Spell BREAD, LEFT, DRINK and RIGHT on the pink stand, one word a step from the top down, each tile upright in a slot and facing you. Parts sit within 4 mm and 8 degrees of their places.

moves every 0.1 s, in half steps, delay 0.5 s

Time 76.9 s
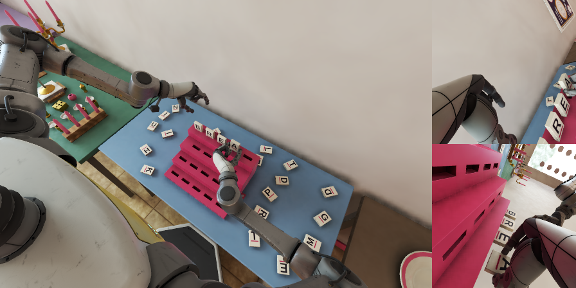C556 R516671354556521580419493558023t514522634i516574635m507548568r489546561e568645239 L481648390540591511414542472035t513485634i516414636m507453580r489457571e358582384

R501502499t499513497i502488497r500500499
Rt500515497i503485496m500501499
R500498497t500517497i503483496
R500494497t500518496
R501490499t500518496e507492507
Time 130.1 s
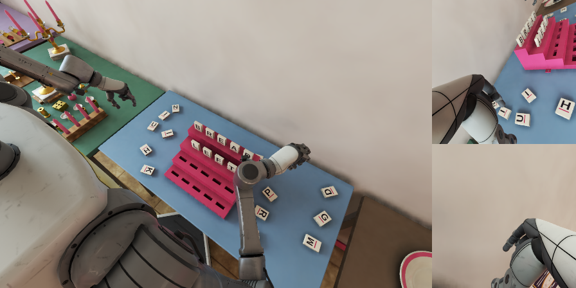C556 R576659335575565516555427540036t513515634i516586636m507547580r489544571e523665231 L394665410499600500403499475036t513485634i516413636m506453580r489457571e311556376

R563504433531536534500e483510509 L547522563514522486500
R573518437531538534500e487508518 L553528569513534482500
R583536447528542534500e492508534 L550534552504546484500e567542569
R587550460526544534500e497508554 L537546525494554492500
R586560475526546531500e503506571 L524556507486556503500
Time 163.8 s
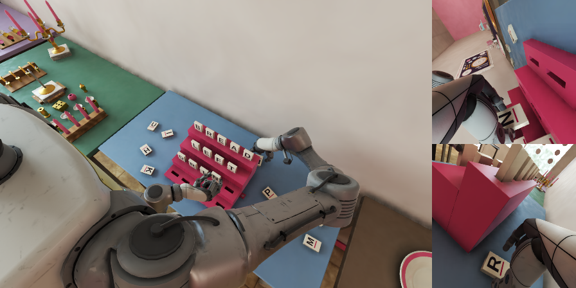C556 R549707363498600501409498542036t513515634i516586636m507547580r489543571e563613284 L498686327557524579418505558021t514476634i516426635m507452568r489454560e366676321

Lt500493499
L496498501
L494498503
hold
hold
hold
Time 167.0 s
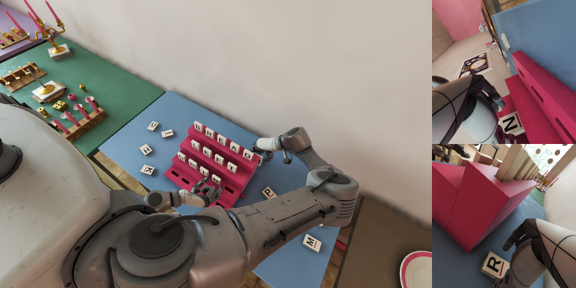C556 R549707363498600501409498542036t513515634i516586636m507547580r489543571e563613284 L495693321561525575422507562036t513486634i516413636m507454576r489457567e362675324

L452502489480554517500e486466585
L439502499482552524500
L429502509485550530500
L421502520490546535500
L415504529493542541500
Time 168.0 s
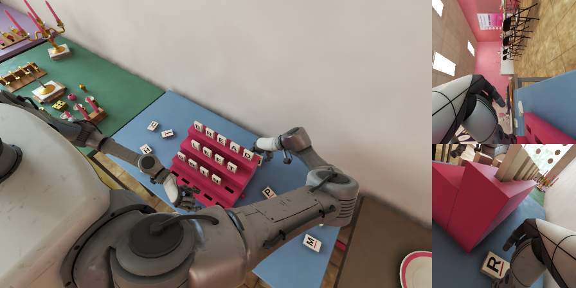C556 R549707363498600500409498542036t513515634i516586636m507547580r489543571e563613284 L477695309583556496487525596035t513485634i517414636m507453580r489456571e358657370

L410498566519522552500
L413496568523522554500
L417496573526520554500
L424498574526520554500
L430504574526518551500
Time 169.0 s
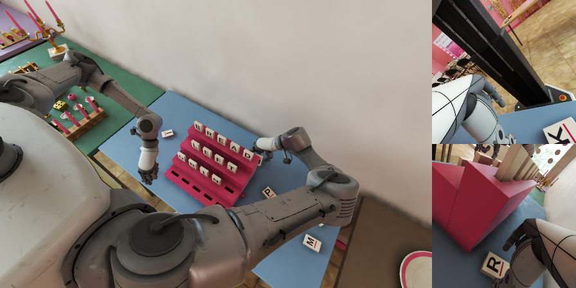C556 R549707363498600500409498542036t513515634i516586636m507547580r489543571e564613284 L425697340497600495519506598035t513485634i517414636m507453580r489456571e373611408

hold
hold
hold
hold
hold
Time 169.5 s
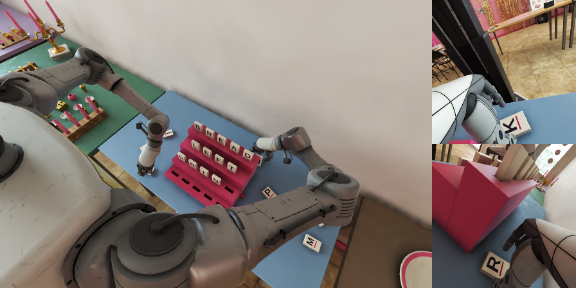C556 R549707363498600500409498542036t513515634i516586636m507547580r489543571e564613284 L417706350476597505526501596035t513485634i517414636m507453580r489456571e379613408

L500500497
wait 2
L499498499
hold
L499502499i500502500
L500516500500500497500t501496500i500505500
L500528500t501493500i500509500
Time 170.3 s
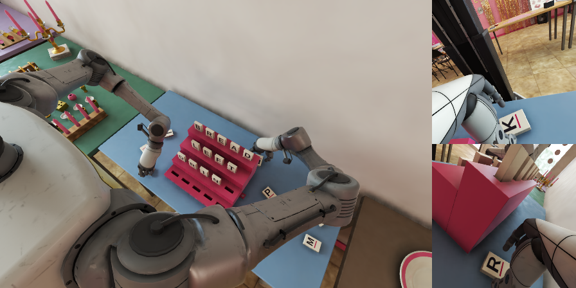C556 R549707363498600500409498542036t513515634i516586636m507547580r489543571e564613284 L418707350476597506527501596035t513485634i517414636m507453580r489456571e380614408

L499526499t502490500i500510499
L499516499t502491500i500506499
Lt500502500
L499502499t500497499i501507499m500500499r500500499
Lt500490497i501514497m500500497r500500497
Lt501484496i502516496m500500496
L499494499t501484497r500500497
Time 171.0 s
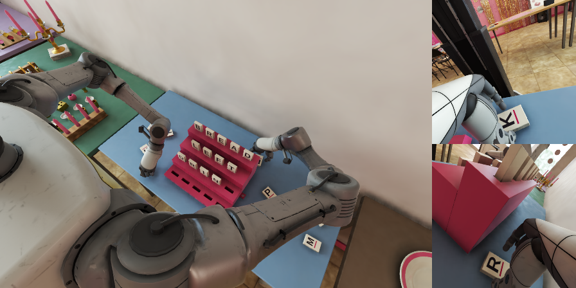C556 R549707363498600500409498542036t513515634i516586636m507547580r489543571e564613284 L418712350477597506527501596023t514477634i517423635m507453580r489456571e380617406

L499486499t501483497i502515496m500500497r500500497
L501474499500500494500t501483497m500500497r500500497
L506462500498500484500t501484497m500500497r500499497
L513446501496500467500t501484496m500500497r500499497
L521436501493498453500t501484496m500500497r500499497
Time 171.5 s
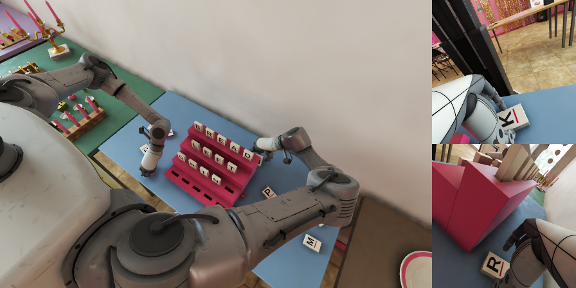C556 R549707363498600500409498542036t513515634i516586636m507547580r489543571e564613284 L418712350477597506527500596021t514477633i517426635m507453576r489456568e380617406

L527436498490496445500t501484497m500500497r500499497
L531440494488496443500t501484497m500499497
L538442490487496442500t501484497r500499498
L545444486487494442500t501484497m500499499
L552446478484492442500t501484497
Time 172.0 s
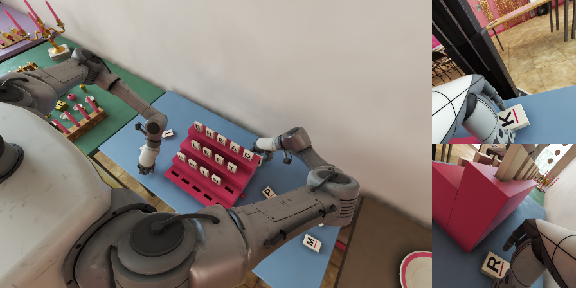C556 R549707363498600500409498541036t513515634i516586636m507547580r489543571e564613284 L421703350493600504526498596021t514477634i517426635m507453572r489455563e369609408

L556448474483490444500t501484497
L561450470483486444500t501484496
L566454467481484445500t501483496
L575456461480480446500t501484496
L583460456478476448500t501484497
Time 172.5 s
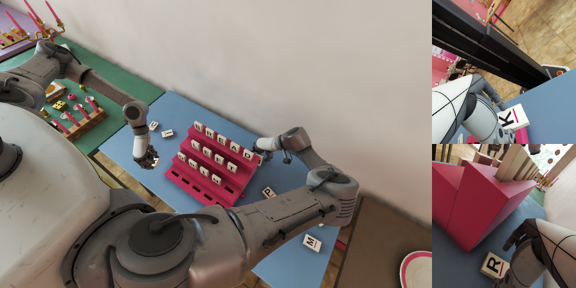C556 R549707363498600500409498542036t513515634i516586636m507547580r489543571e564613284 L431688348538592496521496598022t514477634i517426635m507452568r489454560e351604405

L590466449479470451500t501484497
L597472444480464455500t501484497
L606482441483456460500t501484497
L610492440486450469500t501484496
L609504441490446479500t501483496
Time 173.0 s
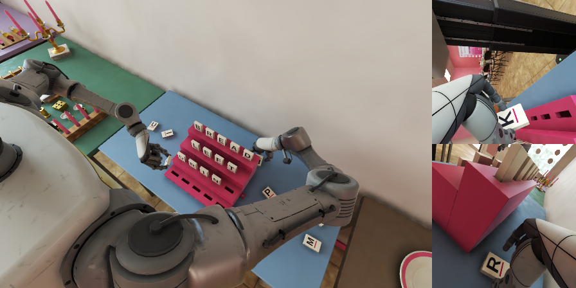C556 R549707363498600500409498542036t513515634i516586636m507547580r489543571e564613284 L450674340577563491509504600022t514477634i517426635m507452568r489454560e338617394

L602512446496446487500t501483497
L590522451500448494500t501484497e593578412
L580528459506450500500t501484497e594564413
L576540463511448508500t501484496
L572550467516448513500t501483496
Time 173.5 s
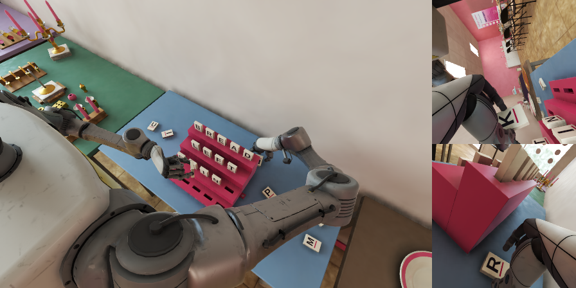C556 R549707363498600500409498542036t513515634i516586636m507547580r489543571e563613284 L477667328594530513480522596022t514477634i517426635m507452568r489454560e343652369

L564560476517454514500t501483496
L551562486516464515500t501484497
L531552494510478513500t501484497
L516536498504490507500t501484496
L503520500t501483496
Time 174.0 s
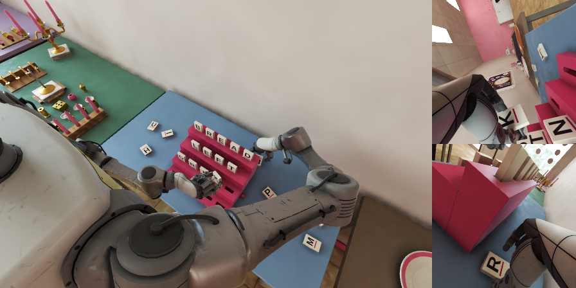C556 R549707363498600500409498542036t513515634i516586636m507547580r489543571e563613284 L500673320579525556439520577022t514477634i517426635m507452568r489454560e367672345

L499506499500500500500t501483496
Lt501484497
Lt501484497
Lt501484497
L499502499500500497500t501483496
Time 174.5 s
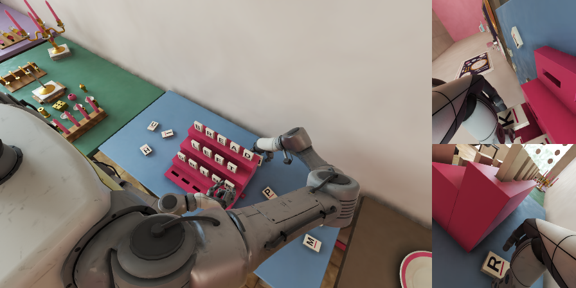C556 R549707363498600501409498542036t513515634i516586636m507547580r489543571e563613284 L511687318558524578419505558022t514477634i517426635m507452568r489454560e382677325

L499508499500500494500t501483496
L499514499t501483496
L499514499t501484497
L499516499t501484497
L497516500t501484497
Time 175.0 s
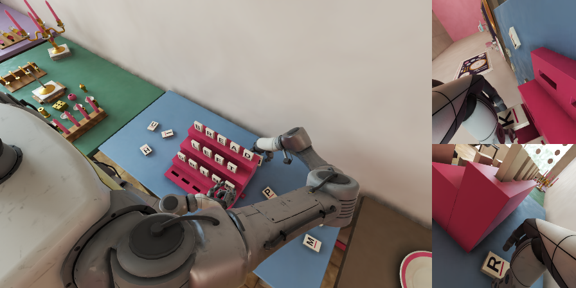C556 R549707363498600501409498542036t513515634i516586636m507547580r489543571e563613284 L511688318558524578419505558022t514477634i517426635m507452568r489454560e382677325

L497514500t502483497i502514497
Lt502481496
Lt502482496
Lt502482496
R496498499i500498500 L499498499t502486497i501510497
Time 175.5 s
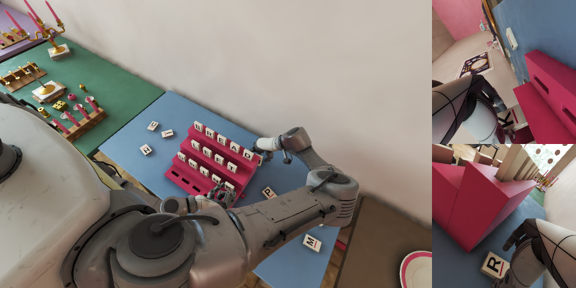C556 R549707363498600501409498541036t513515634i516586636m507547580r489543571e563613284 L511692318558523578419507558022t514478634i517428635m507452568r489454560e382677326

R496512501501498499500t501504500i500495500 L499502499t500495499i500504499
R494528503t501507500i500491500 L499506499t500501500i500499500
R496526501t502510500i500490500
R497516500t502509500i500495500 Lt500501500i500499500
Rt501504501i500498500 L496498496i500499500
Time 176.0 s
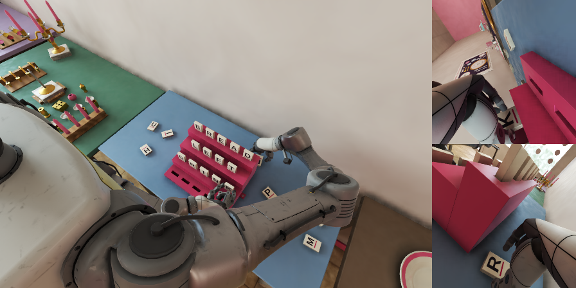C556 R549707363498600501409498542036t513515634i516586636m507547580r489543571e563613284 L511693318558523578419507558022t514478634i517427635m507452568r489454560e383677326

Rt500502499i501493498m500500499r500500499 L493496493t500502500i500497500
Rt500508498i502486497m500500496r500500497 L486494486t499505500i500492500m500501504r500501503
Rt500514496i502482495 L479490479499500499500t499506500i499490500m500501507r500501506
R499492499t501515497i502485497m500500496r500500497 L470476476493506496500t499503500m500502508r500501506
R499486499t501517496i501484496m500500497r500500497 L459458482486512492500m500500507r500501506e458496526
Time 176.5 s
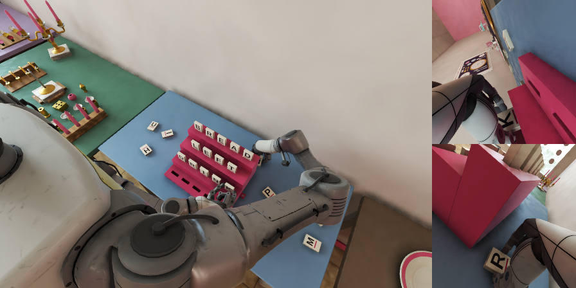C556 R549712364498600501409498541022t514524634i516577636m507547580r489543571e561617286 L511694318558523578419507558026t513480634i517425635m507452568r489454560e383677326

R501482499t501517496m500500497r500500497 L442440499476522487500r500501505e435486565
R504482496t501517497i502484496m500500497r500501497 L428430519465532485500i500499500m500499503r500501504e417474601
R517480489497504500500t501517497m500500497r500501497 L421428543460538489500e409456626
R528480480496506499500t501517497m500500497r500501497 L418434560459540496500e407436636
R535480473496506499500t501516497m500500497r500501497 L420442575460542503500r500500501e412414641
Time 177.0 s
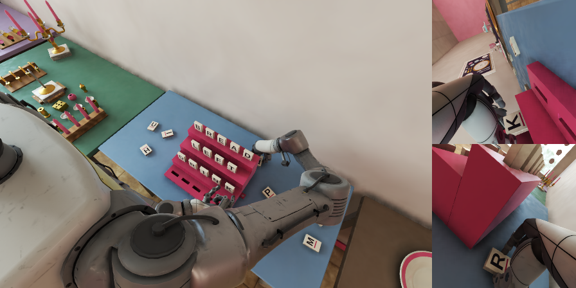C556 R549711364499600501409498541021t514523634i517574635m507547575r489543568e561616286 L506691313561525575421510560035t513486634i516415635m507454576r489455566e379677324

R535484467496504499500t501516497m500501497 L421452588463542512500
R532488464497504497500t501516496r500501498 L423464598468540521500
R531492463497502497500t501517496r500502499 L426474604470538527500
R528494460496502499500t501517496 L430486608475536534500
R527496456t501516497 L433494611478534540500
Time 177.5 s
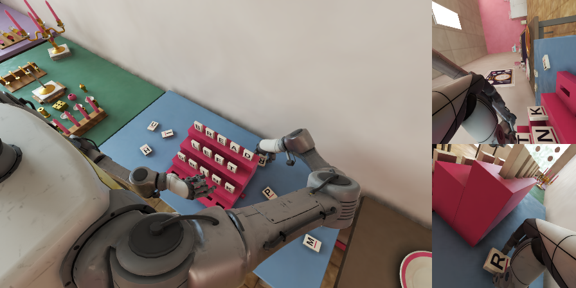C556 R554707361499600499410500543021t514523634i517574635m507547571r489544563e564613283 L488674320581540542443538573036t513485634i516414635m507453580r489456571e358668350

R525498455t501516497 L437504612483530545500
R522500455t501516497 L441512611489526548500
R521502453t501517497 L443520612492524551500
R521504453500498500500t501517496 L447528611495522554500
R521504453500496500500t501517496 L450536608497520557500
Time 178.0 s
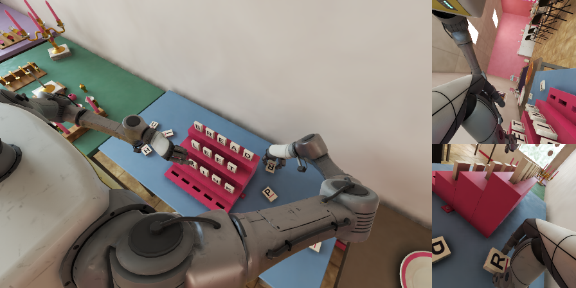C556 R562705351501600496411503546022t514523634i517574635m507548568r489547560e568609276 L468669344576565499460548578036t513485634i516414635m507453580r489456571e340638381

R521504453501496501500t501517496 L453542605502518558500
R524506453501494501500t501516496 L455548602505516558500
R525506455503492503500t501516496 L457556598507516561500
R525508457504492501500t501516497 L462566589509514559500
R527510462506490503500t501516497 L468574584512514557500
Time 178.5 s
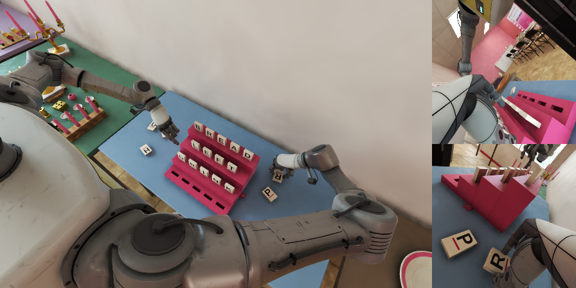C556 R569706339501600496411503545022t514523634i517574635m507548568r489547560e570608267 L452675372539590478459538583036t513485634i516414635m507453580r489456571e344609400

R520514472503492503500t502516497 L474580567512512548500
R510512484501496501500t502517496 L482578547510510535500
R501510493500498500500t502517496 L489562526507506521500
R499508496t502517497 L494540511
R496504499t502516497 L497518503
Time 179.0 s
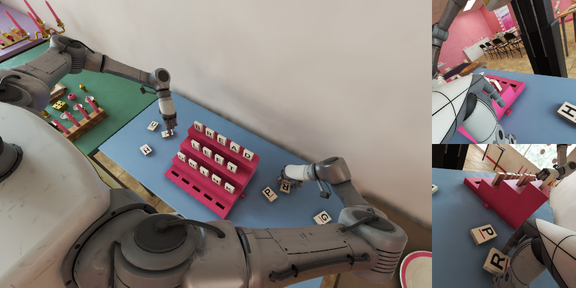C556 R576708328499600499408500539022t514523634i517574635m507548568r489547560e571608260 L439691396488597479458514590036t513485634i516414635m507453580r489456571e365602410

Rt502516497
Rt502517496 L500500500501500501500
Rt502517496 L500500500501500501500
Rt502517496
Rt501512497i501488497
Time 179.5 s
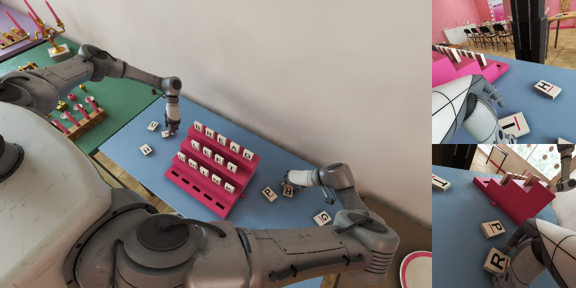C556 R578712325498600500407498536022t514523634i517574635m507548568r489547560e570612259 L434706405466593485461501592036t513485634i516414635m507453580r489456571e384610409

R499498499t500504499i500496499
R499500499t500499500i500501500
hold
hold
R497494500t500499500i500501500
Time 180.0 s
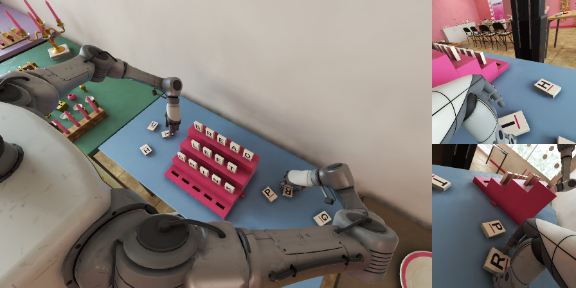C556 R578712325498600500407498536022t514523634i517574635m507548568r489547560e570612260 L434707405465592485461500592036t513485634i516414635m507453580r489456571e384611409

R497488500t499497500i500503500
R499478499t499493500i500509500m500499503r500499503
R499470499503502500500t499493500i500509500m500499506r500497506
R497464500503512500500t500497500m500500506r500497507
R499464501504526501500m499500507r500498506
R503468503506542503500m499500506r500500505
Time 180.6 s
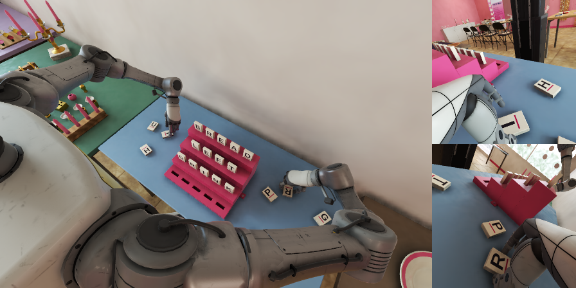C556 R578712326498600500407498536025t514521634i517576635m507548568r489547560e570612260 L434707405465593486461500592036t513485634i516414635m507453580r489456571e384611409

R504474504507554504500
R506478506507558504500m500500502
R506480506507560507500
R506482506507560507500
R506482503506560508500
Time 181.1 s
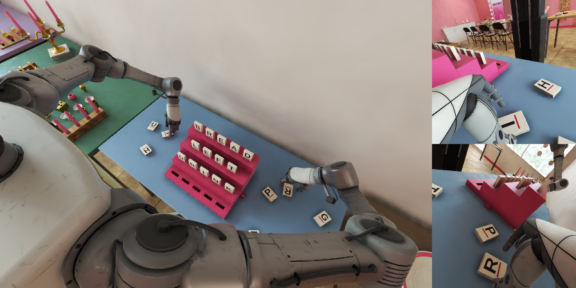C556 R578705326498600502411498545035t513515634i517586635m507547575r489543568e572607254 L434707405465593485461500592036t513485634i516414635m507453580r489456571e384611409

R506484503507560510500
R507484501507560510500
R506484500507558510500
R506484500506558511500
R506486500506558511500
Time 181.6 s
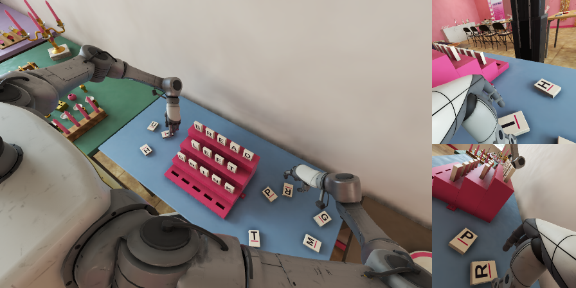C556 R580699328496600508444491583035t513515634i517586635m506547580r489544571e573603239 L434707405465593485461500592036t513485634i516414635m507453580r489456571e384611409

R504486499506558511500
R504488496504560513500
R504488496503560511500
R501490496503558511500
R500492494503558511500
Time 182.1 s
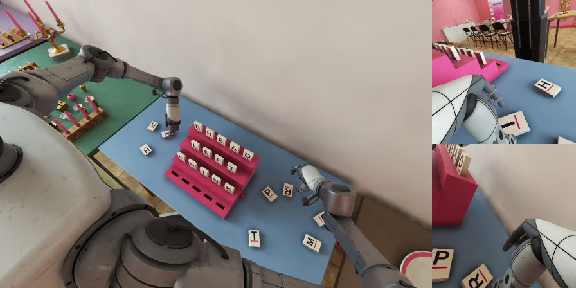C556 R582695329492598517501483599035t513515634i517586635m506547580r489544571e570603225 L434707405465593486461500592036t513485634i516414635m507453580r489456571e384611409

R500492494503558511500
R497494494503558511500
R496496493500558511500
R494498492499560510500
R491502492499558510500e496534521
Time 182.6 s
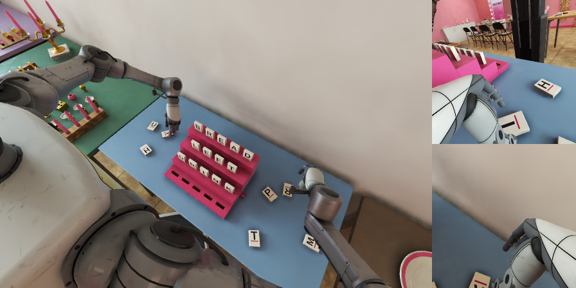C556 R584692329492597524553484583035t513515634i517586635m506547580r489544571e568605218 L434707405465593486461500592036t513485634i516414635m507453580r489456571e385611409

R489506492499558510500e496538530
R487510493499560507500e495544537
R486514492497560506500
R482522490494558506500
R479532490494558506500
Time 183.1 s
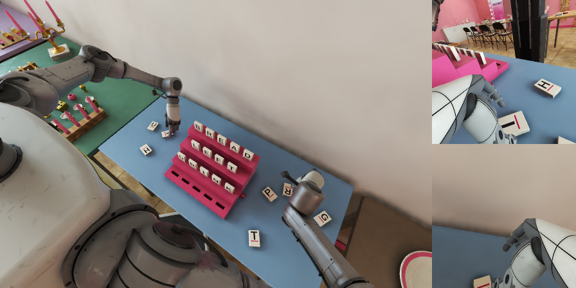C556 R584691327495596529589491544035t513515634i517586635m506547580r489544571e566612219 L434707405465593486461500592036t513485634i516414635m507453580r489456571e385611409

R479544493494554503500
R480552494493544501500e473562552
R486548497496528501500e479544541
R493536499497514500500e486528526
R496520499
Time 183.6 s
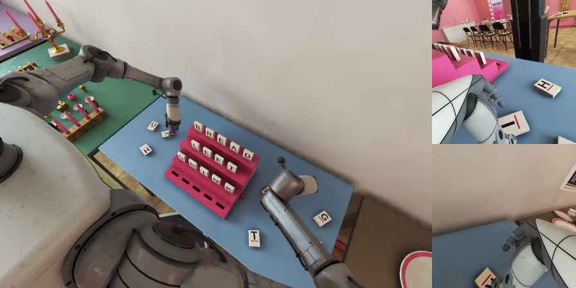C556 R581695324503596527600499492035t513515634i517586635m506547580r489544571e562625228 L434707405465593486461500592036t513485634i516414635m507453580r489456571e384611409

hold
hold
hold
R500514500501502499500t500502500i499497500
R500528503t501506500i500493500
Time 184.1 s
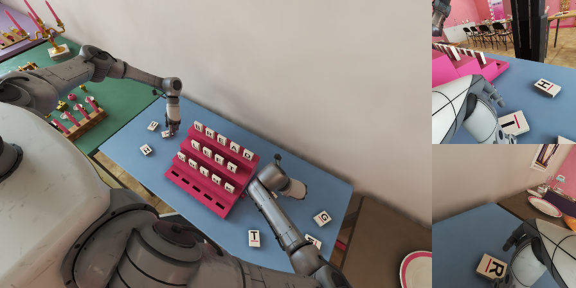C556 R578707323509597522593500464035t513515634i517586635m506547580r489544571e558636236 L434707406465593486461500592036t513485634i516414635m507453580r489456571e384611409

R499526501t501509500i500490500
R499514501t501510500i500495500
R499506499t501508500i500495500
Rt500498500i500498500
Rt500503499i501491498m500500499r500500499
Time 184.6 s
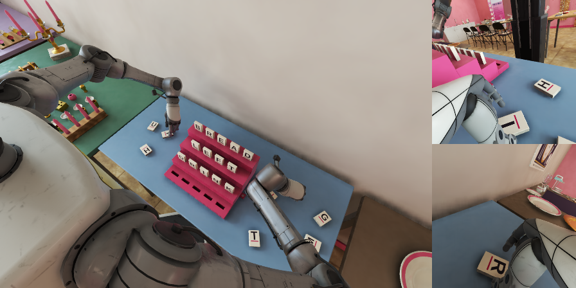C556 R578710323510597522593499463031t513517634i516583636m507547580r489544571e556637237 L434707405465593486461500592036t513485634i516414635m507453580r489456571e384611409

Rt500509498i502485497m500500496r500500497
R499494499t501515497i502483496
R499486499t501515496m500500497r500500497
R493472496501496496500t501515497i501486497m500500497r500500497
R486460492503488491500t500509498i500491498m500500497r500500497e511480483
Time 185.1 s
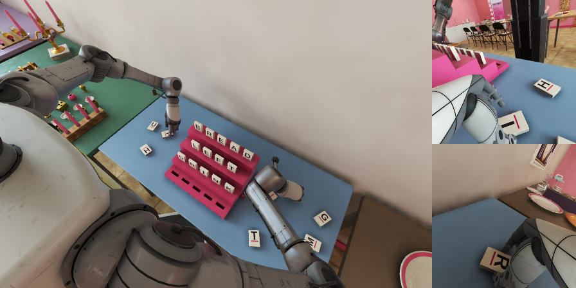C556 R578712324510597523593499463022t514524634i517577635m507547579r489544571e556639237 L434707406465593486461500592036t513485634i516414635m507453580r489456571e384611409

R469450483503472480500t500507499i500493499m500500497r500501497e514472466
R455442475504460470500t500509498i501491498m500500497r500501497e510470453
R443442472505454463500t501511498i502489498m500500497r500501497e505474449
R436444473505454460500t501513498i502487497m500500497r500501497e503478455
R432448478505454460500t501514497i502485496m500501498 L499498499
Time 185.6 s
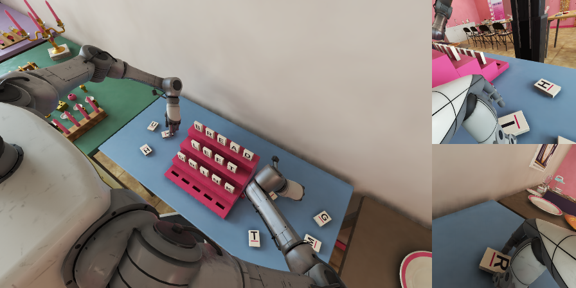C556 R577707323512596524594497467021t514524634i516575635m507547574r489544566e557636235 L434707406465593485461500592036t513485634i516414635m507453580r489456571e384611409

R429450481505456460500t501516497i502484496m500501498r500501498
R426452483504458456500t501517497i502483496m500501499
R422452485505458455500t501517496
R417454491505460452500t501517496e496506499
R414458493505462452500t501517496e496512510
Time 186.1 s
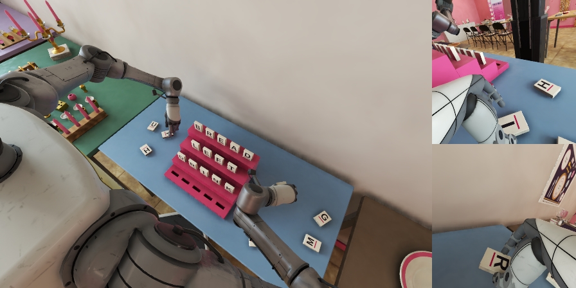C556 R563692317530588536594466504021t514524634i517575635m507547569r489546561e558630223 L434707405465593485461500592036t513485634i516414635m507453580r489456571e385611409

R411460499504464450500t501517496e494520517
R407464503503464449500t501517496e492526523
R401468509501466448500t501517496e489532531
R397472513501468448500t501517496e486536540
R394478519498470448500t501517496e483538548
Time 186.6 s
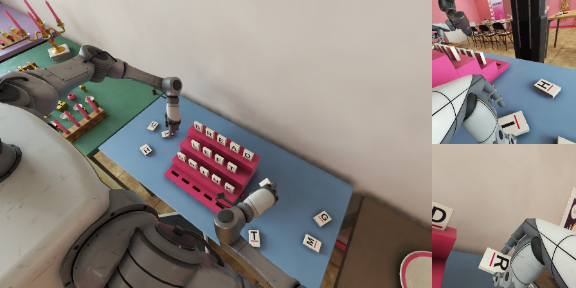C556 R544679315548570553566432531021t514524634i517575635m507548568r489546560e557631220 L434707405465593486461500592036t513485634i516414635m507453580r489456571e385611409

R391486525495472445500t501517496e481540554
R391494530493474445500t501517496e478542557
R390500532491476443500t501517496e475542560
R387510535488476443500t501517496e471540564
R387520537484478445500t501517496e468538564
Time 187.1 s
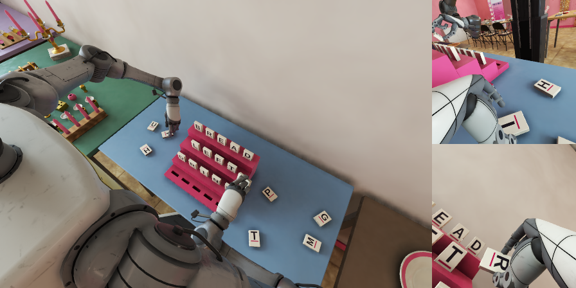C556 R521670317557547567522413543021t514524634i517575635m507548568r489546560e554637225 L434707405465593486461500592036t513485634i516414635m507453580r489456571e384611409

R390528540481480445500t502517496e464538562
R390536540477482446500t502517496e459538558
R394544539471482449500t502517496e456536553
R396552537467484451500t502517496e452534548
R401560537463484452500t502517496e447534543
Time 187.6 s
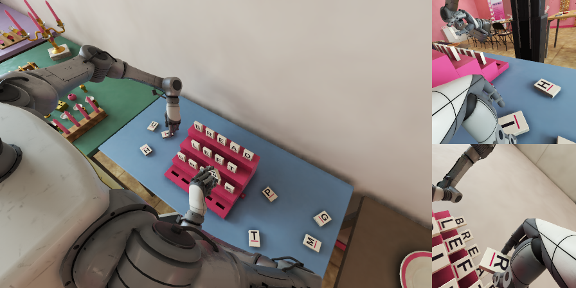C556 R493670325560524577469419549021t514524634i517575635m507548568r489546560e547649239 L434707406465593486461500592036t513485634i516414635m507453580r489456571e385611409

R407566534459486456500t502517496e442532536
R418570529457488463500t502517496e444530531
R432566523463490472500t502517496
R456552516473492482500t502517496
R480534509483494492500t502517496
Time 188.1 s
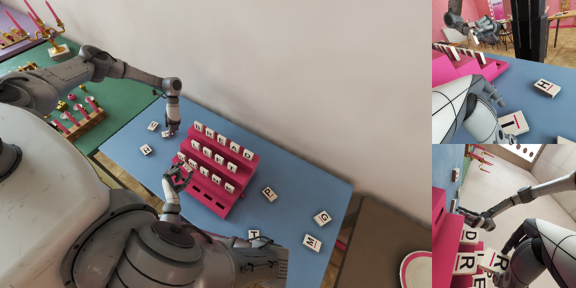C556 R463682337557515581428461558021t514524634i517575635m507548568r489546560e531661255 L434707406465593486461500592036t513485634i516414635m507453580r489456571e385611409

R494516503t502517496
Rt501514497i501486496
Rt501509498i501491498
Rt501507499i501493499
Rt501507499r500500501
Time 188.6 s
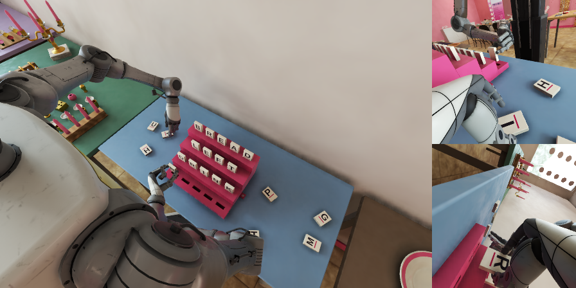C556 R448697343556523580419494558021t514524634i517575636m507548568r489546560e520667260 L434707406465593485461500592036t513485634i516414635m507453580r489456571e385611409

hold
R503500497
hold
hold
hold
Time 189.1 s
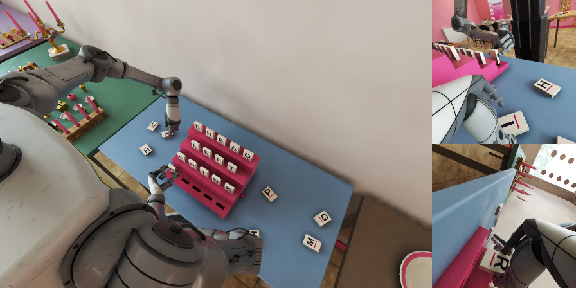C556 R448698343555524580418495558022t514524634i517575636m507548568r489546560e520667261 L434707406465593485461500592036t513485634i516414635m507453580r489456571e385611409

R501502493501500501500
R501506490503500503500
R501508493
R501506496
R500508497
R500512497
R500514497
